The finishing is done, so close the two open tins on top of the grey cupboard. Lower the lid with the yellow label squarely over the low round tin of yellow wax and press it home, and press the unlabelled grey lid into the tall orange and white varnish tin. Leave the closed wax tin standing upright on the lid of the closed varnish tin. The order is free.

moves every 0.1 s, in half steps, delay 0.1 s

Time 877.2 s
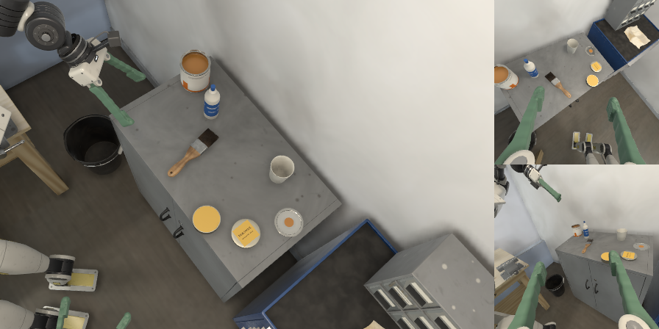C567 R449754260521524595597504477124e393772136 L461728378558580486492488401124e371686442

hold
R500506500 L500506500
R500520500e502518497 L503522500e503516500
R500538500500500503500e508536493 L503538500500500503500e504532498
R500548500e509548494 L500548500e507550498
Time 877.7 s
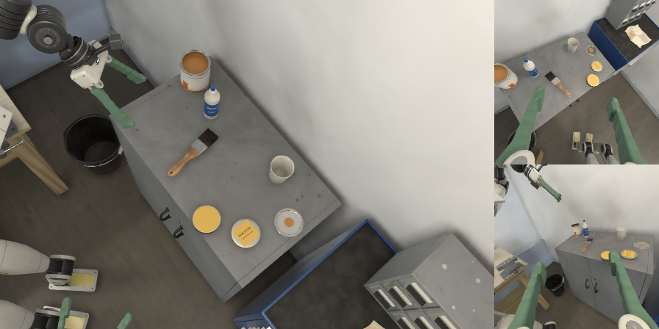C567 R449758260521525595597505477124e393774136 L462732378558580486492488401124e371687442

R500550500e504550495 L500550500e508560503
R500548500e504546495 L500548500e508558503
R500544500e505544496 L500542500e506552502
R500538500e508542499 L500536500e503546500
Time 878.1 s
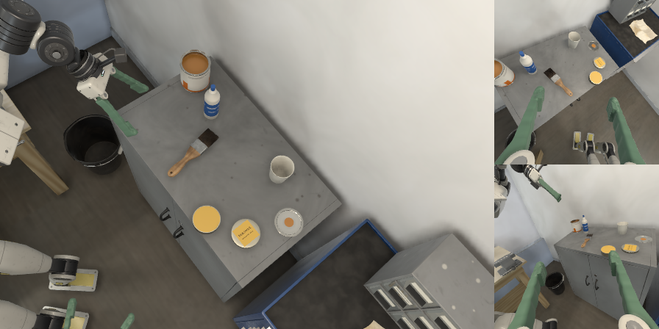C567 R449769260521525595597506477124e394785135 L462743378557581486492488401124e373700442

R500536500e508542499 L500536500e503546500
R500538500e507542498 L500538500e496542499
R500540500e504542498 L500542497500502500500e445498480
R500536500500500497500e506540499 L504550478492506501500e395442450
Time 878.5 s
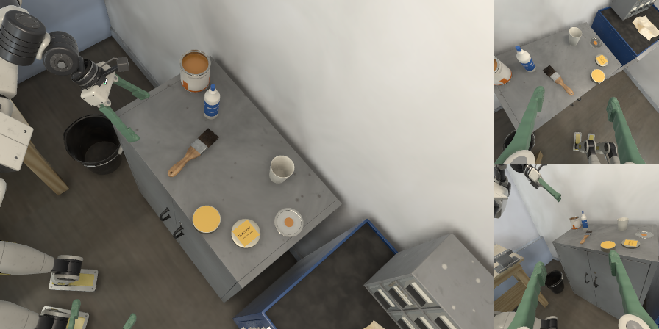C567 R449778260521525595597506477124e395794135 L462752378557581485491488401124e373710442

R498524499e511534498 L504540464486510499500e383412419
Re510518497 L499508492495502496500e394394398
R501500498 L493482530508492496500e415408406
L493484530510492497500e456452448
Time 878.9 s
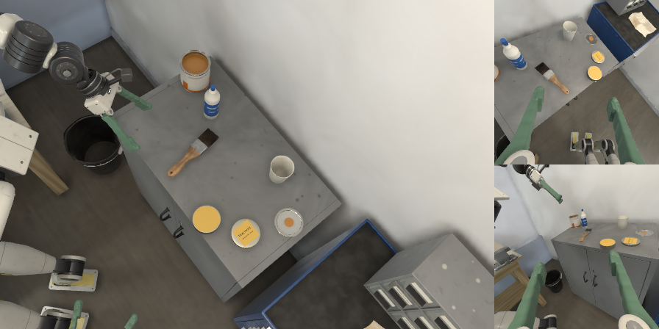C567 R449782260521524595597504477124e397801134 L462757376557580482489486402124e352693427

L497496510e489490487
Le499500502
hold
hold
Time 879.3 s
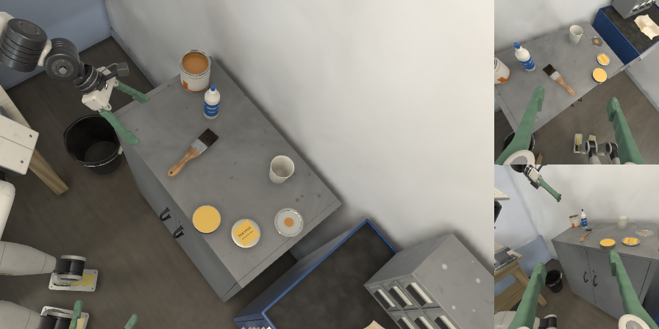C567 R449782260521525595597504477124e397801134 L461756378558580486492488401124e346687420

hold
hold
L503502502498500499500
L508500503
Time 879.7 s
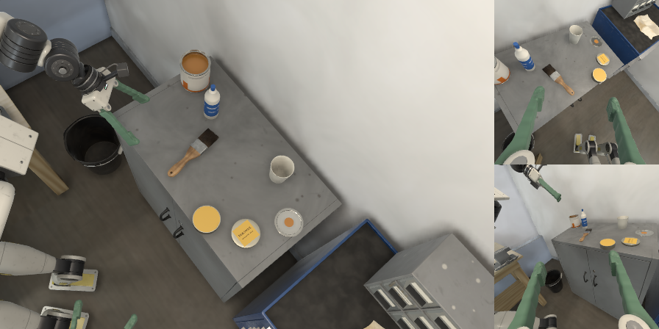C567 R449782260521524595597504477124e397801134 L461756378559580486492488401124e346687420

L512498504497500498500
L515498503496500495500
L518500503495502494500
L522500504495502494500e512524524
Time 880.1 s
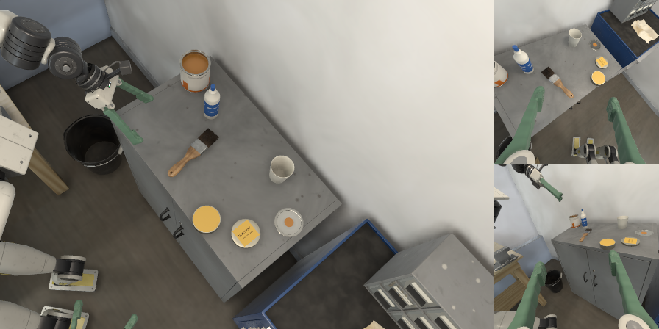C567 R449782260521524595597504477124e397801134 L464755379561578483491486401124e347689422

L525500506495500494500e517526525
L529500508493500492500e517530527
L533500509494500491500e519534529
L536502509494500491500e523536529
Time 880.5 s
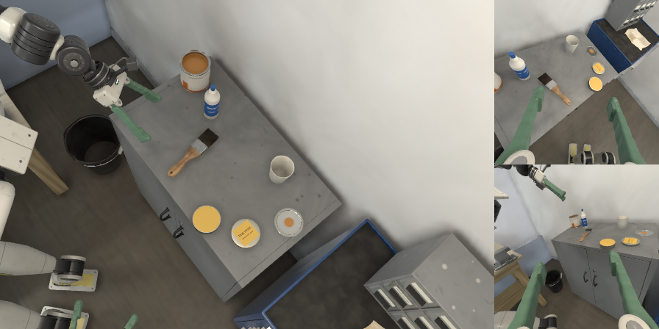C567 R449782260521524595597504477124e397801134 L470755380565573479489482402124e351694428

L539504508491500491500e525540531
L540506510491500491500e526544532
L543510509493498490500e532548531
L546512509493498490500e535550530
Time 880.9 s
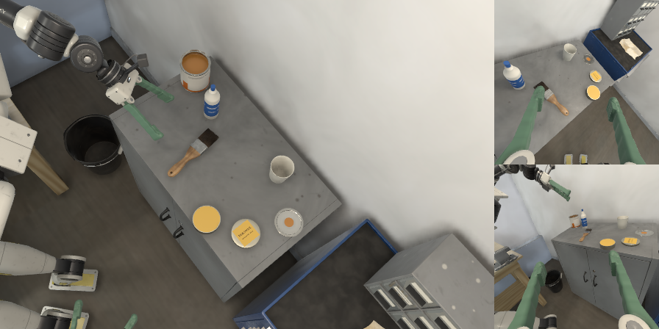C567 R449782260521525595597504477124e397801134 L479756382569568475488477404124e356703434

L547514507493498490500e539554528
L550518507494498491500e542556528
L550524502493500492500e544556525
L552526501493500492500e546558521
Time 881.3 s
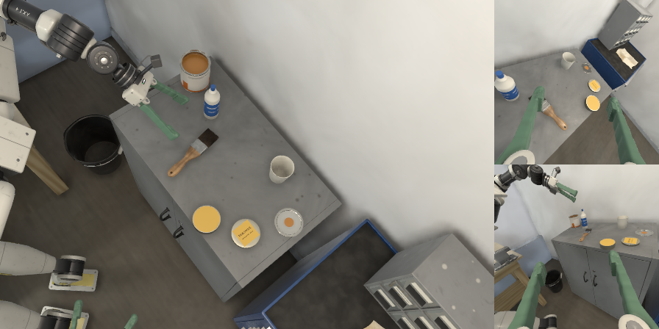C567 R449782260521525595597504477124e397801134 L489760384574561472487472405124e365715441

L554530497495498494500e553558519
L554534495495498494500e554560515
L554540490496498495500e556562511
L555540483499500494500e562562506
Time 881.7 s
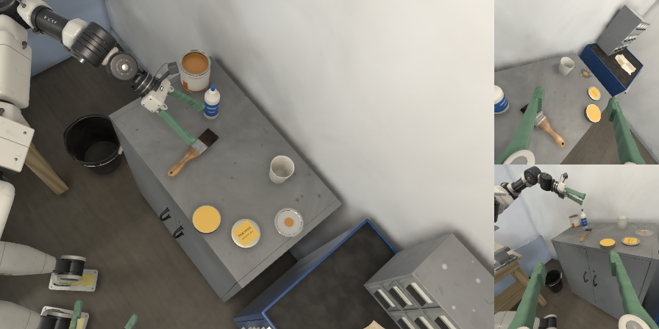C567 R449782260521525595597504477124e397801134 L501767383577556469486469406124e376728445

L555544479e565560503
L553546475500500497500e566556498
L550550469501500498500e563558492
L549550464502502497500e565554488
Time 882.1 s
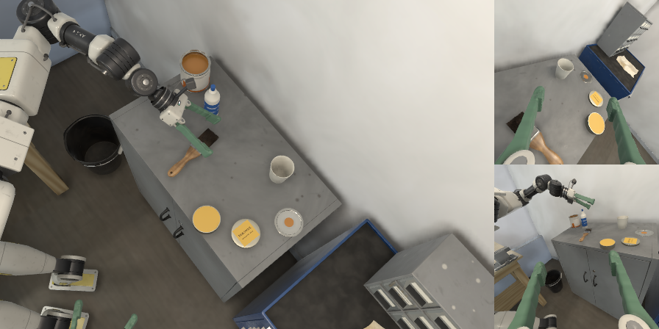C567 R449782260521525595597504477124e397801134 L513777378578555469484469406124e391741445

L548550458504502498500e567550482
L545548451506502499500e571548478
R500500500 L541548448506504499500e566546474
L539548447506506499500e560542472
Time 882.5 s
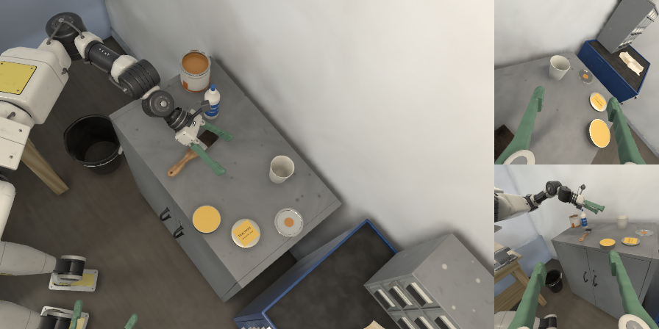C567 R449782260521525595597504477124e397801134 L523788368577555469482472406124e406753442

L536548444507506500500e564536467
L531546441509504501500
L528542438510506500500
L525538439510506500500
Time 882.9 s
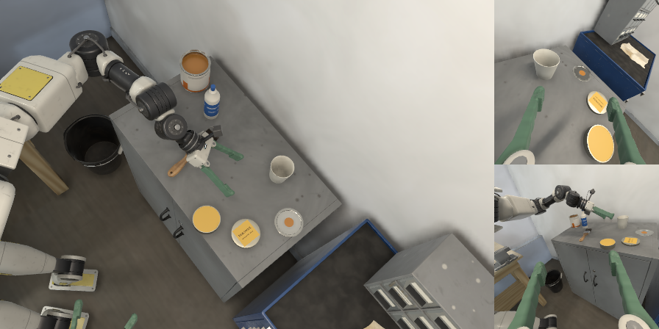C567 R449782260521525595597504477124e397801134 L531798355576557469478477405124e419762435

L522536439510506500500e553522462
L518534441510506500500e549514464
L517530443511506498500
L513528445511506498500
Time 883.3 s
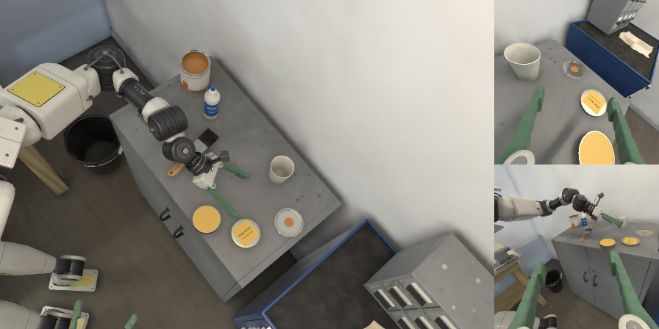C567 R449782260521525595597504477124e397801134 L536806342574560469473485405124e431767426

L511524448508508499500
L510522453508506499500
L507518456508506499500
L505516459508506499500e527500473
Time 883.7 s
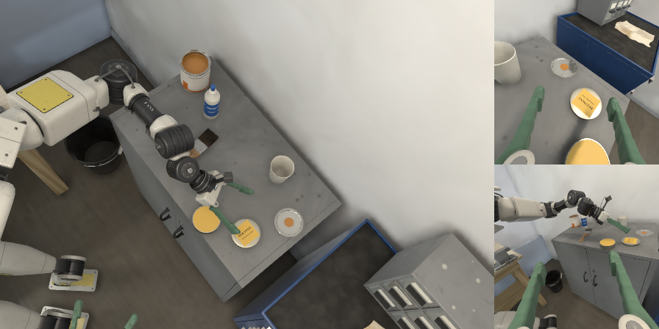C567 R449782260521525595597504477124e397801134 L538811331573561470468492406124e439772418

L505514466508504499500e524502473
L504510471507504498500e519504477
L502510474506504499500
L501506481
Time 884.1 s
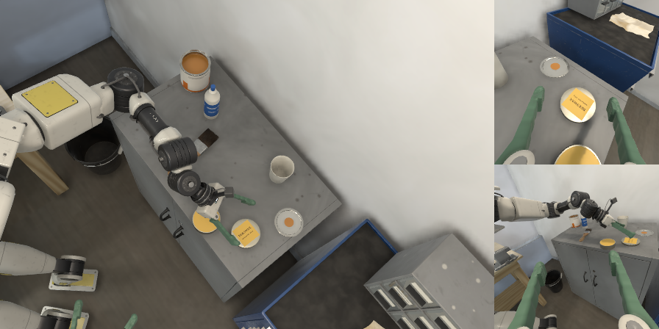C567 R449782260521524595597504477124e397801134 L539814324573562471465498407124e445773413

L501504486503502500500
L501502491
hold
hold
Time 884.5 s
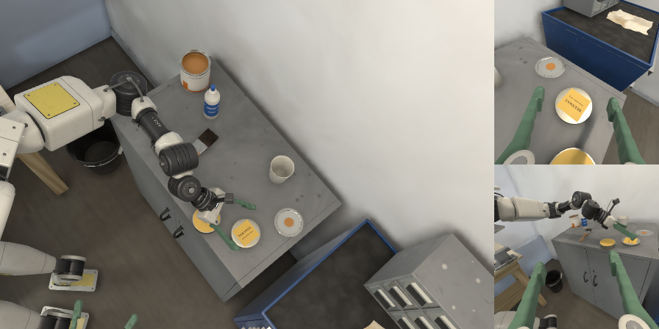C567 R449782260521524595597504477124e397801134 L540815321573562471463500407124e447773410

L511518495
L520536493
L519546491
L515544493501500498500
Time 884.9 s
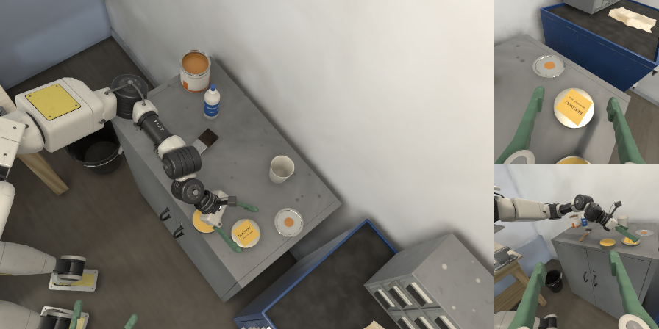C567 R449782260521525595597504477124e397801134 L542820320573562471464500407124e447775408

L507538498
L501530498
L500516500
hold
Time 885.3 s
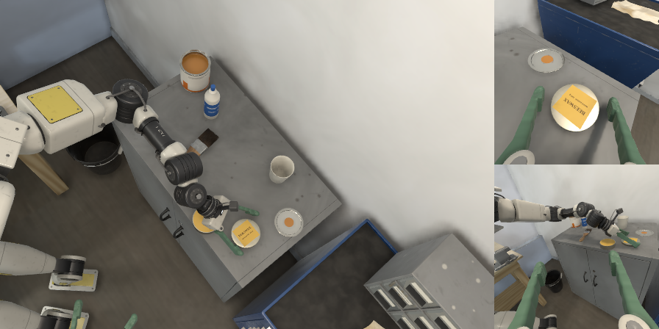C567 R449782260521525595597504477124e397801134 L544828319573562472464500407124e447779407

hold
L500500500500500500460
L500500500500500500460
L500500500500500500460
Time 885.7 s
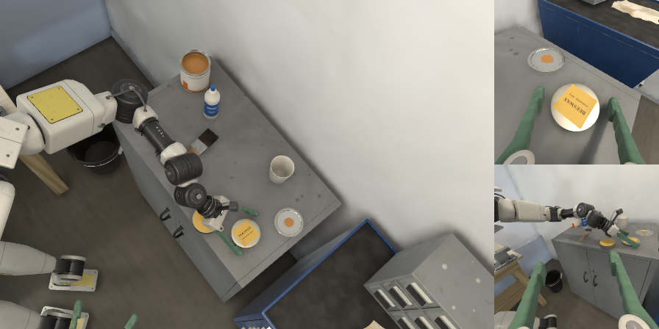C567 R449782260521524595597504477124e397801134 L544828319573562472464500407121e446780407

L500500500500500500464
hold
hold
hold
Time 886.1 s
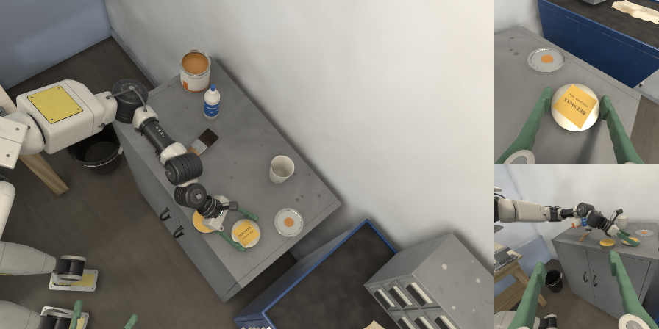C567 R449782260521524595597504477124e397801134 L544828319573562472464500407094e446780407

hold
L500498500
L500480500
L495458504
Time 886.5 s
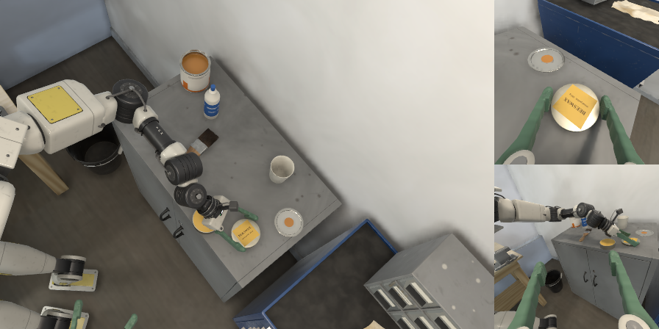C567 R449782260521524595597504477124e397801134 L544827319573562472464500407094e446780407

L476444519
L454444536
L433464550
L422482559
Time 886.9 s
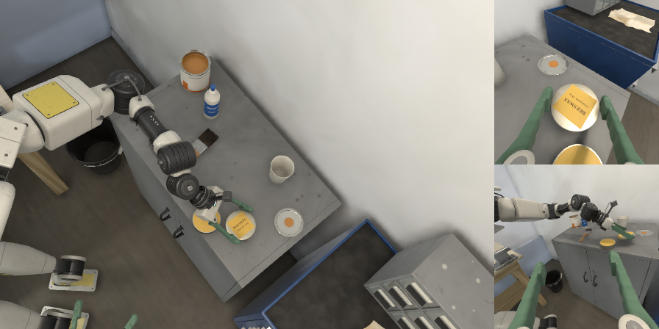C567 R449782260521524595597504477124e397801134 L537816325574562472464501407094e444775412

L416494565e431470571
L417496566
L420498563
L426500557
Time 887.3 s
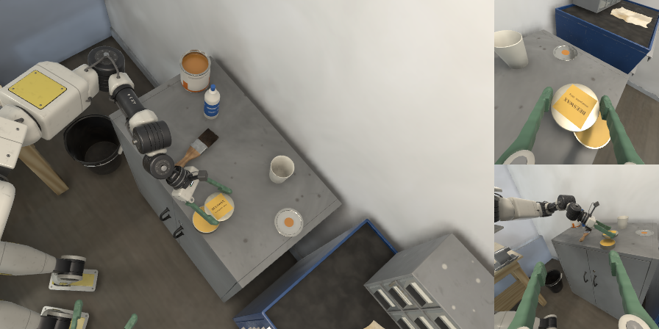C567 R449782260521524595597504477124e397801134 L519814339574562472464501407094e430769427

L443500545
L462502529
L481502513
hold
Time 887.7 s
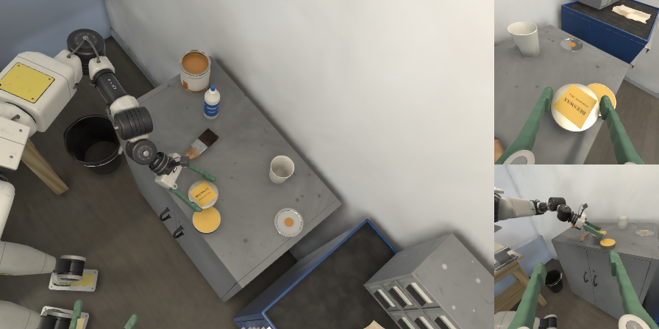C567 R449782260521524595597504477124e397801134 L508814347573562472464500407094e416763436

L500500500
hold
L501500498
L506504482
L508506461
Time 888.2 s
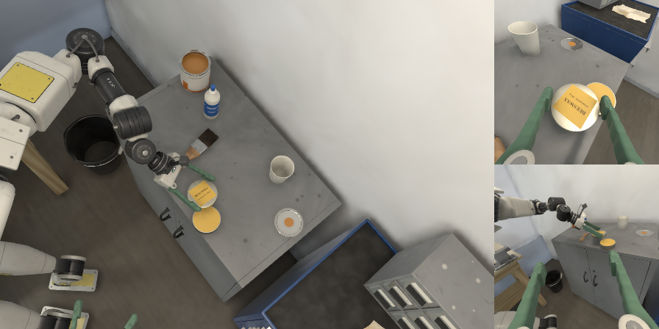C567 R449782260521525595597504477124e397801134 L508814347573562472464500407094e415762437

L514508441
L518510429
L516512437e561526453
L512514457
